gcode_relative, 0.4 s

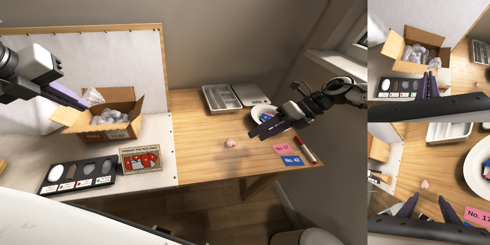R 534 -179 92, -11 52 -84, 41 -75 -52, 66. L 361 383 269, 43 -2 -90, 58 -76 29, 3. Base. Head 15 48. Camera 146 20 529, 65 17 -74, 26 -97 0

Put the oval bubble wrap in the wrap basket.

T1 G91 G1 X0.8 Y16.5 Z-0.1 A-6.3 B-2.0 C17.2 S65.7
T2 G91 G1 X-47.2 Y116.8 Z-0.7 A3.0 B3.8 C11.5 S0.0
